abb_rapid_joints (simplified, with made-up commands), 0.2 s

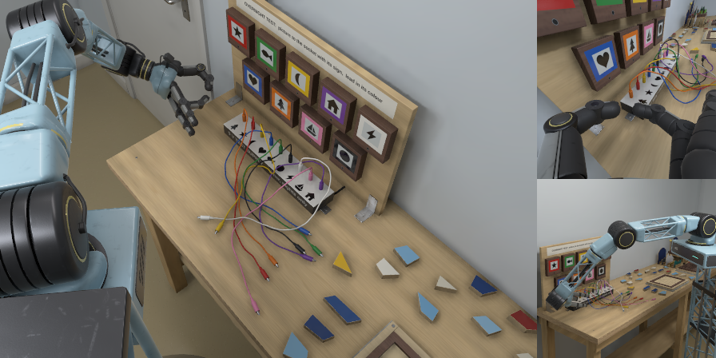R joints -8 89 -13 53 -50 81 -118, 800 -223 124, -28 -91 -32, -92 35 -18, 18, tips 0 -22 158, 30 125 157, 0 20 160, -30 125 156. Torso joints 822. Base. Camera -302 -284 1156, 60 -6 -80, -10 -99 0
MoveAbsJ [-8.3,89.4,-13.3,53.5,-50.5,80.7,-118.0], v10, fine, tool0;
g_MoveTo 17.9;
Set_thumb [0.0,-21.7,157.5];
Set_index [30.3,124.7,157.0];
Set_middle [0.0,19.5,160.4];
Set_ring [-30.3,124.9,156.5];
Set_torso [821.6];
Set_base [0.0,0.0,0.0];

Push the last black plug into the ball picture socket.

MoveAbsJ [-13.8,83.8,-16.3,62.9,-50.1,79.4,-102.8], v300, fine, tool0;
g_MoveTo 18.1;
Set_thumb [0.0,-21.5,157.6];
Set_index [30.3,125.0,157.2];
Set_middle [0.0,20.1,159.7];
Set_ring [-30.3,125.0,156.4];
Set_base [-0.1,0.0,0.0];
